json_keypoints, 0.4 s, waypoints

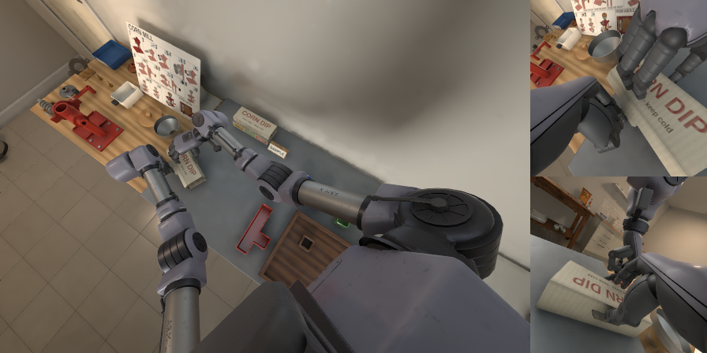R 643 22 906, 12 37 -92, 29 87 39, 49, tips 15 14 124, 23 78 126, 5 79 125, -14 79 121, -35 79 109. L 653 107 878, -29 -6 -96, -93 24 27, 0, tips 21 -44 80, 20 -45 124, 5 -43 75, -11 -40 66, -27 -38 59. Base. Camera 199 -33 1585, 24 -20 -95, -65 -76 0
{"right": {"points": [629.0, -22.6, 1016.2, 633.2, -8.3, 892.2, 653.2, 52.1, 919.1], "thumb": [14.9, 14.3, 124.4], "index": [23.3, 78.3, 125.6], "middle": [5.0, 78.6, 125.1], "ring": [-13.6, 78.5, 121.5], "little": [-34.7, 78.7, 109.4]}, "left": {"points": [687.3, 114.2, 992.9, 643.2, 109.2, 880.9, 661.8, 104.3, 875.6], "thumb": [21.0, -43.9, 80.2], "index": [20.2, -44.5, 123.6], "middle": [5.0, -43.5, 74.7], "ring": [-11.3, -40.2, 66.3], "little": [-27.0, -37.6, 59.3]}, "base": [0.0, 0.0, 0.000]}

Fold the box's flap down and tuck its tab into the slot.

{"right": {"points": [628.4, -21.5, 1016.5, 633.0, -8.0, 892.6, 652.7, 51.8, 918.5], "thumb": [15.1, 15.2, 123.8], "index": [23.4, 78.1, 125.6], "ring": [-13.7, 78.3, 121.4], "little": [-34.4, 78.9, 109.4]}, "left": {"points": [685.8, 109.3, 983.1, 641.8, 104.2, 871.1, 660.5, 99.3, 865.8], "thumb": [21.0, -44.7, 80.2], "index": [20.3, -50.5, 126.0], "middle": [5.0, -43.7, 75.4], "ring": [-11.8, -40.0, 66.6], "little": [-26.9, -37.6, 59.2]}, "base": [-0.1, 0.0, 0.000]}
